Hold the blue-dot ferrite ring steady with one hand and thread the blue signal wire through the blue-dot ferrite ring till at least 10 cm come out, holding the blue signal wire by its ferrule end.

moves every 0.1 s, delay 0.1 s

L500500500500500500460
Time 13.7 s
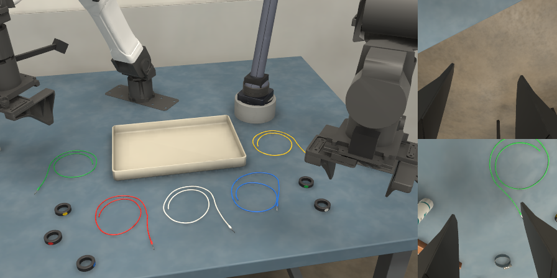C533 R412616445502600502587500451075 L550605377500600502587501451075

R502501494499503499500 L498501503499505500460
R505503485498508498500 L495503507499514499460
R509506474497515497500 L491507513498526498462
R515509464496521495500 L487510519497537497500
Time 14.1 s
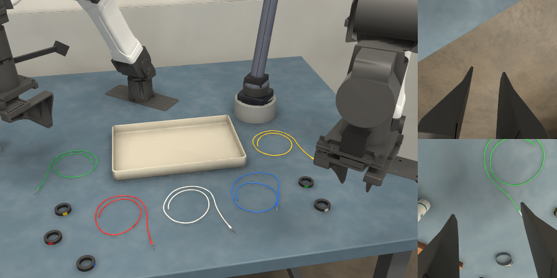C533 R413616441503600500583497445075 L549606378501600501581500441023

R520511456495525493500 L484513524497546497500
R522512451495528492500 L483514526497550496500
R523512448496529491500 L484516526496552495500
R523512447497530490475 L485518527496554495500
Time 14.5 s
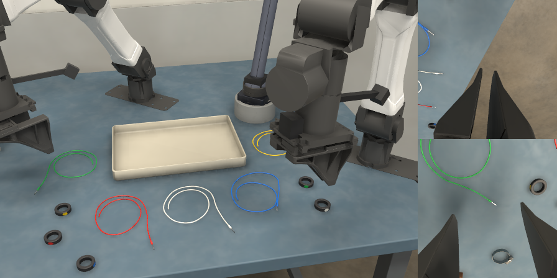C533 R420620424511599492559487420075 L542611387504600495531494405013

R523512447498530488500 L485519528497554495500
R524512449499530487500 L486519528497553494500
R524512449500530486500 L487519529496554494500
R525511450501530485500 L490520529496554493500
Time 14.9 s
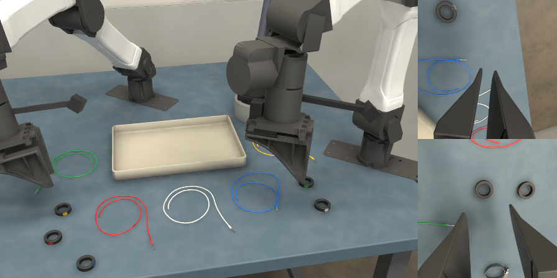C533 R429625404521596482519478404050 L536619397505599487458490410013

R526510450502531483500 L491520530495553493500
R529509451504531482500 L493520531495553493500
R529508453506530481500 L495516531495550493500
R528507457507528481500 L498511530495546493500
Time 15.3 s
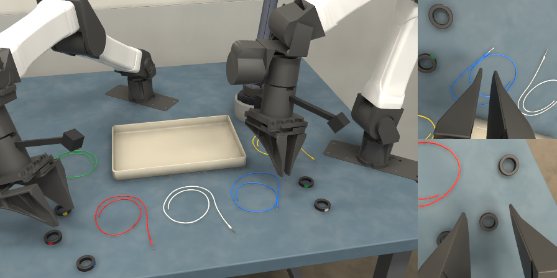C533 R440628385533591474474483405050 L532628409501598479408493463013

R523509467507523483500 L499509525495538494500
R517512478506517487500 L501510520496530495500
R510512488505510492500 L502513513497519496500
R505507494 L503515506498508497500
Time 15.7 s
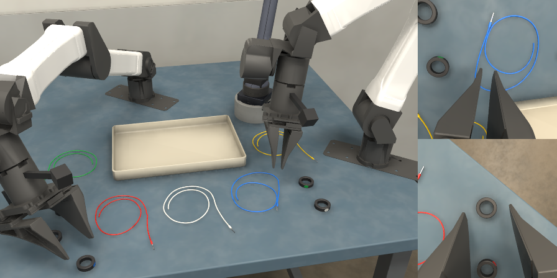C533 R448631373543585470445498416050 L531632418496597475401499511013

R503506499 L503512501499502498500
hold
hold
hold
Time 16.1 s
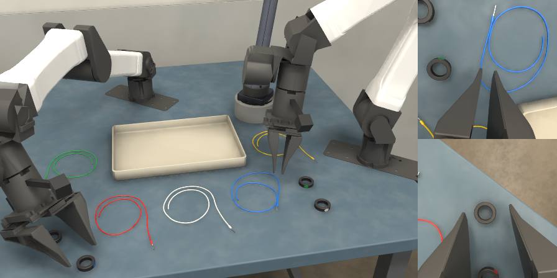C533 R448633373544585471444500417050 L532635419497597474401501515013

hold
R504500500 L502504498500500498500
R506501500 L503506495500501497500
R506504501 L503508494499501497500
R504504500 L503509494499500497500
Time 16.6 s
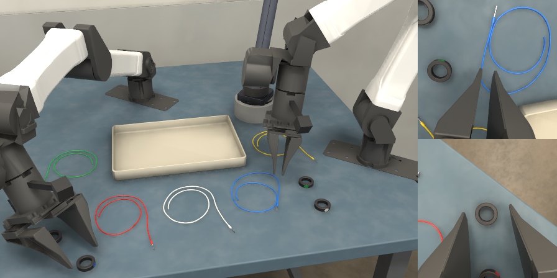C533 R449634373544585471444501417050 L532636418499597474401503515013

R502505499 L502510494500500497500
R501505499 L503509493500500497500
R501502499 L502507495
R501500499 L502506497500500498500
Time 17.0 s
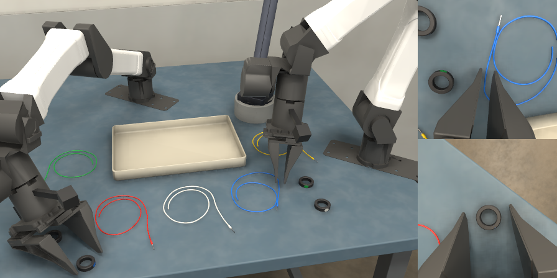C533 R450639373544585471444501417050 L533639416502596473401506515013

R501499499
R501499499
L500501499
R501499499500500500465
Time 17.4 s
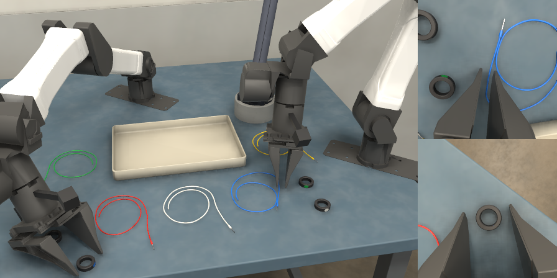C533 R450639373544585471444501417050 L533640415504596473401508515013

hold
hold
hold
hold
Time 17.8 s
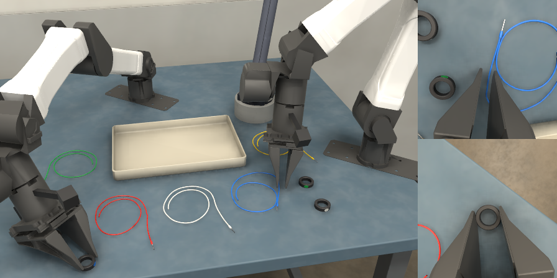C533 R450639373544585471444501417028 L533640415504596473401508515013

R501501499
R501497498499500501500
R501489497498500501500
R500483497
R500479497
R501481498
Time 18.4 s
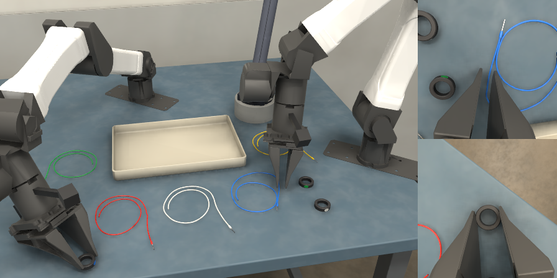C533 R450637373544585471444501417028 L533640415504596473401508515013

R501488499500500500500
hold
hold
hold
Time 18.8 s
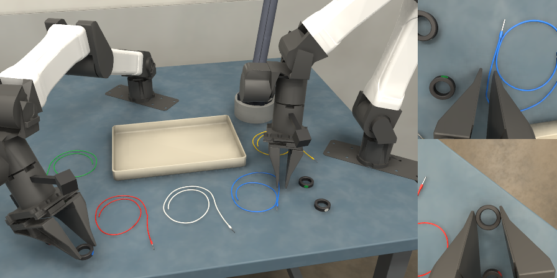C533 R450632373544585470444500417029 L533640415504596473401508515013

R500500500
hold
hold
L499502502500501501500
L498504504501500501500
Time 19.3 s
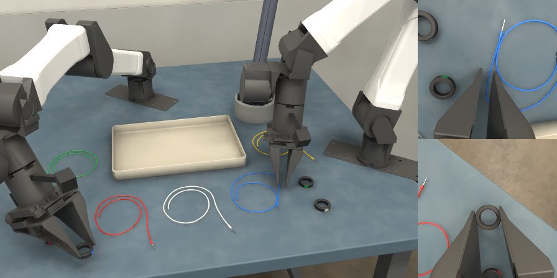C533 R450631373544585470444500417028 L533640415504596473401508515013

L499506503
L499509503
L500510502
L500510501
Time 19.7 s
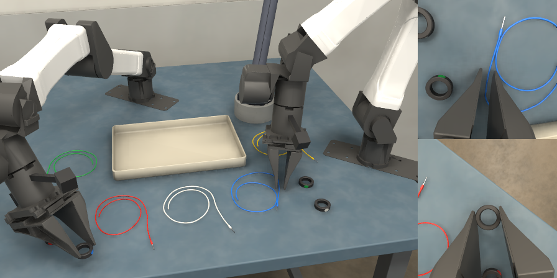C533 R450631373544585470444500417028 L533642416503597474401507515013

L501511501
L500511502501501499487
hold
L496511502
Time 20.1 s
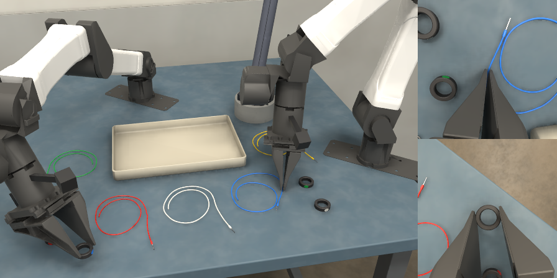C533 R450631373544585470444500417028 L534642416506596473402511515000

hold
L494510502
L491504503502500505500
L488498503502500506500
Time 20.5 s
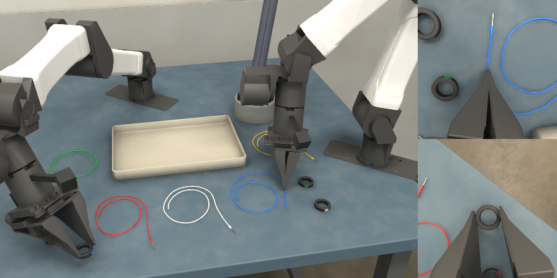C533 R450631373544585470444500417028 L534642416506596473402510515000

L488492506
L490487509
L493487511
L496491510
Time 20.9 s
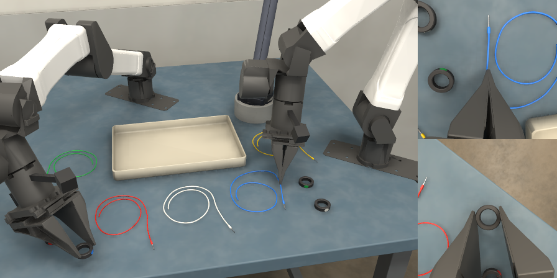C533 R450631373544585470444500417028 L533639418503596473401507516000

L498496508
hold
hold
hold
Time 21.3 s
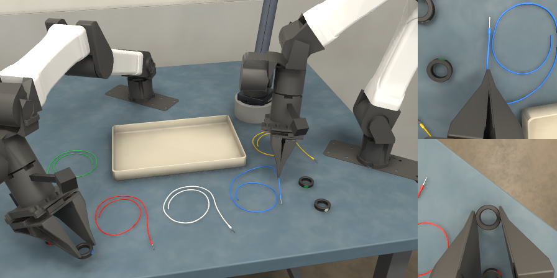C533 R450631373544585470444500417028 L532638420501596473401506516000

hold
hold
hold
hold
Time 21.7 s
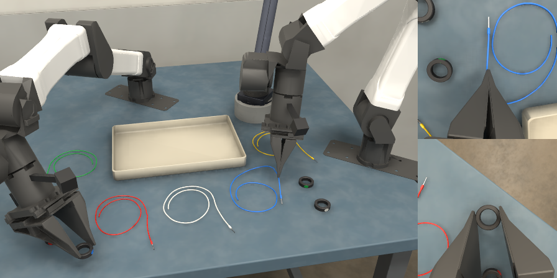C533 R450631373544585470444500417028 L532638420501596473401506516000

hold
hold
hold
hold
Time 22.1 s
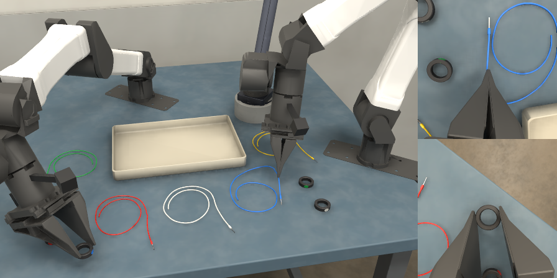C533 R450631373544585470444500417028 L532638420501596473401506516000

hold
hold
hold
hold
R502498502500500501500 L502500502501499500500
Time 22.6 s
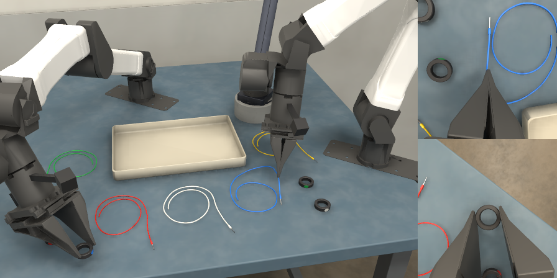C533 R450631373544585470444500417028 L532638420501596473401506516000

R503495503499498501500 L504499502
R508494505497496502500 L502495502
R513494506494494503500 L499492502
R519492508491492505500 L497490503501500501500
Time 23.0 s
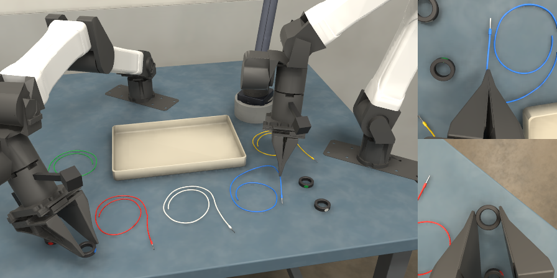C533 R452631374543585470447498415028 L533636419502596473401506515000

R522491509488490506500 L497490503500501503500
R526492510486488506500 L500494504499501505500
R529495512486486506500 L502498506497502508500
R533497514485485507500 L504500507496502510500
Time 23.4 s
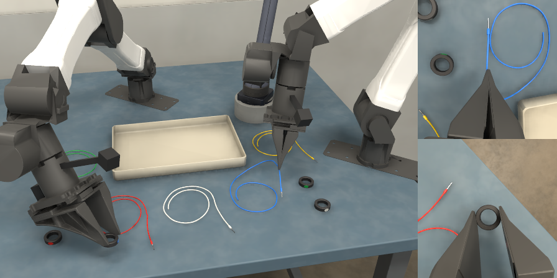C533 R461629378542583464460481410028 L532634421497596472401501516000

R536498516483484508500 L503499507497502511500
R540497519481483509500 L501498507497502511500
R543496519478482509500 L502498506497502511500
R548496521476480509500 L502498506497501511500
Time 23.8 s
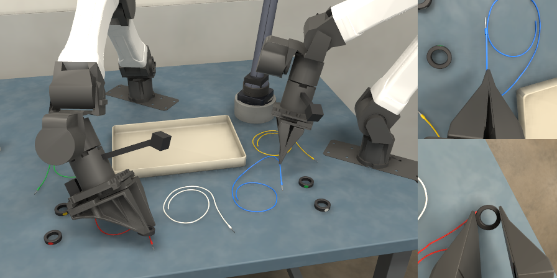C533 R476630385543578455484458411028 L533633424481593469403487520000

R552496523474478510500 L502498506498501511500
R556497526472478510500 L502498505498501511500
R559497528470478510500 L502498504499500510500
R559498528470478509500 L502498502499500508500
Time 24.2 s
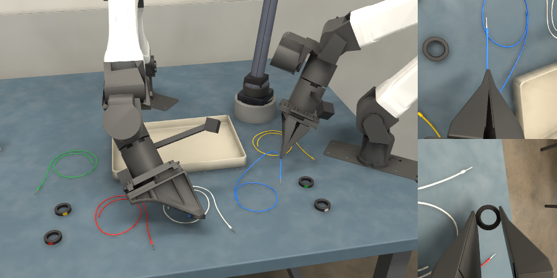C533 R497629394549566442515429431028 L533633426467589468406473523000

R558498527470479509500 L501499501499500506500
R554501525472481507500 L502499500499499504500
R548504524475484506500 L501499500499499503500
R539506519479487504500
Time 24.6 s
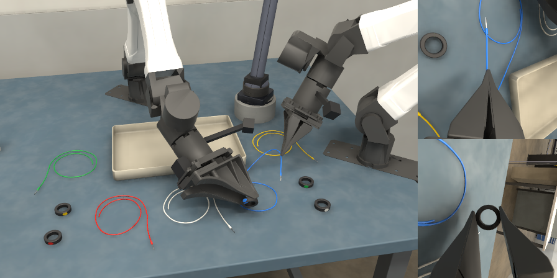C533 R519630405560548436537412469028 L533632427460586468409467524000

R531510514484491503500
R519514509491495502500
R507515504497498501500
R502511502
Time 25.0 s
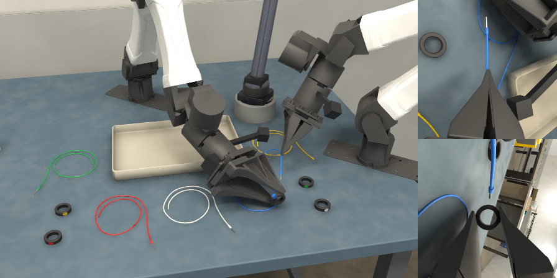C533 R530633409565537434542410491028 L533632427460586468409466524000

hold
R500508502
R500507502
hold
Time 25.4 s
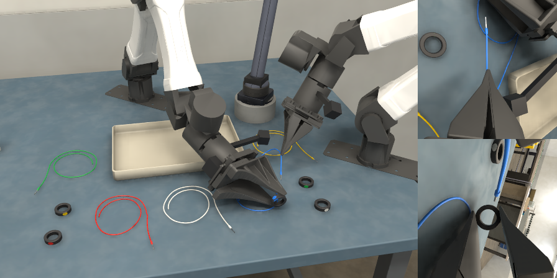C533 R530634409566536434542409492028 L533632427460586468409466524000

hold
hold
hold
hold
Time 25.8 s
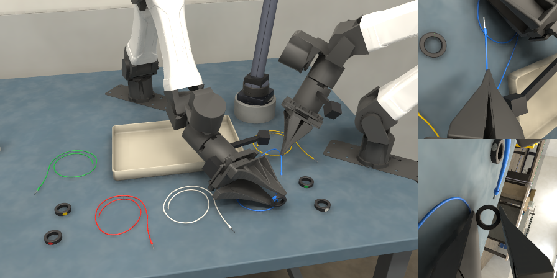C533 R530634409566536434542409492028 L533632427460586468409466524000

hold
hold
hold
hold
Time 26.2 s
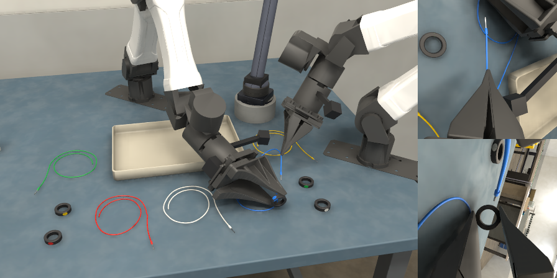C533 R530634409566536434542409492028 L533632427460586468409466524000

R500502504501499501500
R501497507500497500500
R501496510500497500500
R504495513500496500500
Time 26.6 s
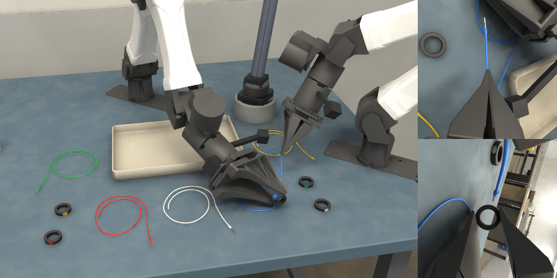C533 R530633410567536435542409493028 L533632427460586468409466524000

R503494512500496500500
R504494512499496500500
R504495510499497500500
R503497508
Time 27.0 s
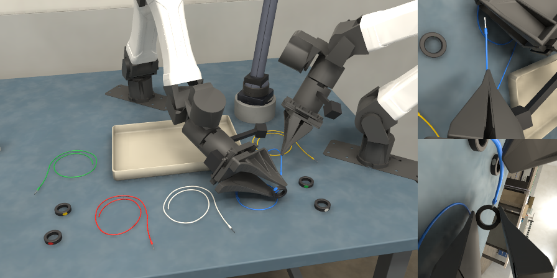C533 R532632415570536438542410494028 L533632427460586468409466524000

hold
hold
hold
L501501498500500500500
L501503497
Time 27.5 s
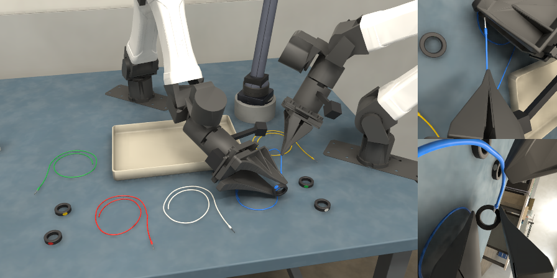C533 R532633416570537439542410494028 L533632427460586468409466524000

L501505496500500499500
L500505495
L499504493
L498504491
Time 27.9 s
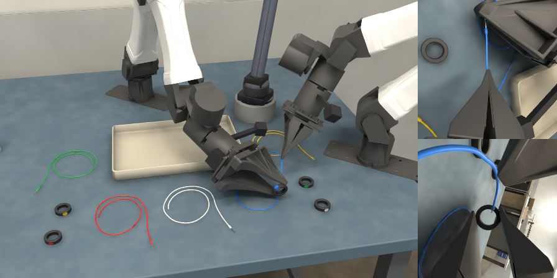C533 R532633416570537439542410494028 L533634425461586468409467523000

L499504490
L499504489501501500500
L499505488
L498506487
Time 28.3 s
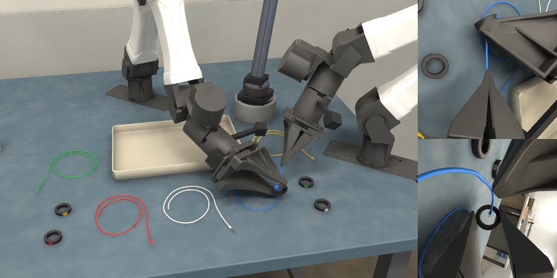C533 R532633416570537439542410494028 L533636421462587468408468523000

L498505488
L497503488
L498502490
L498501492
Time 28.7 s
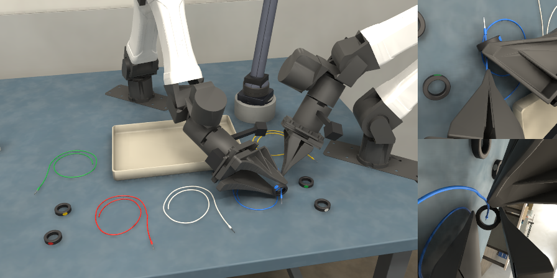C533 R532633416570537439542410494028 L532638416462587469408468523000

L499500494
L498499496
L499500498
hold
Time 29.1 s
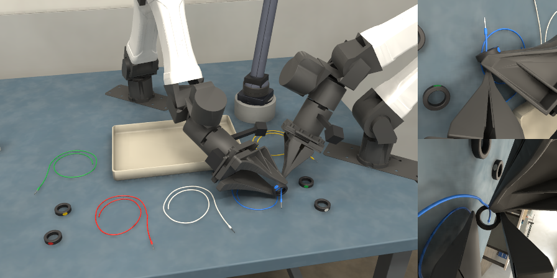C533 R532633416570537439542410494028 L532638414461587469408468523000

hold
hold
hold
hold
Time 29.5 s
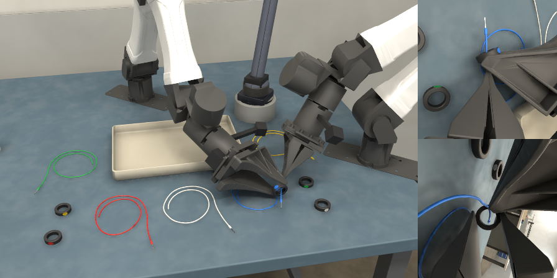C533 R532633416570537439542410494028 L532638414461587469408468523000

hold
hold
hold
hold
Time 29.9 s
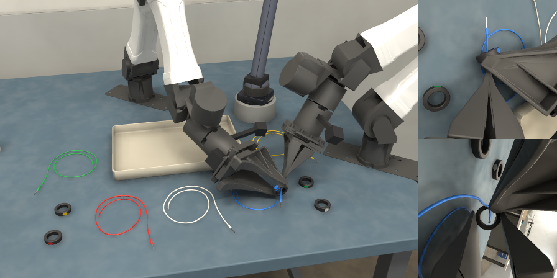C533 R532633416570537439542410494028 L532638414461587469408468523000

hold
hold
L499497500500500501510
L499493500499500502500
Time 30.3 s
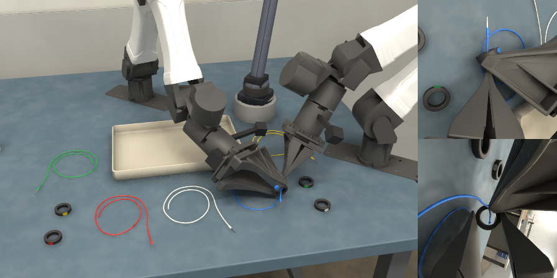C533 R532633416570537439542410494028 L532638414461587469408468524000

L498488501499499503500
L496483502
L498480505499500504500
L501478507499498504508
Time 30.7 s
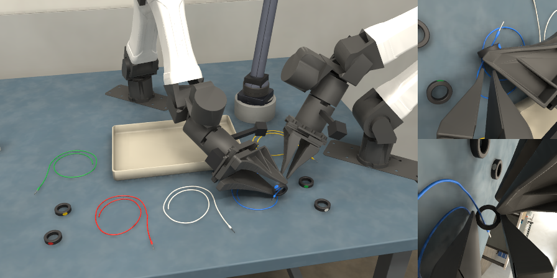C533 R532632416570537439542410494028 L533636416461587469408467523010

L505478505503490503500
L507481502510479502500
L506486497516466504500
L502491495520457506500
